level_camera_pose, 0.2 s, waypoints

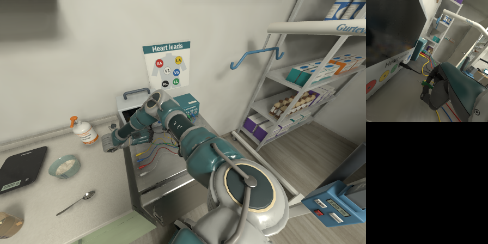R -199 586 459, 27 89 37, 82 -41 40, 1, tips 20 35 106, 19 55 108, 7 46 62, -10 43 56, -22 42 50. Base. Head -53 44. Camera 1473, 0 70 71, 100 0 0
R450646365527589537582459540001t500500500i500500500m500500500r500500500l500500500 B500500500 E500500

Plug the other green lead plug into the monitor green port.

R445646374527589538581458540000t500508495i502492495r500499500l501500500
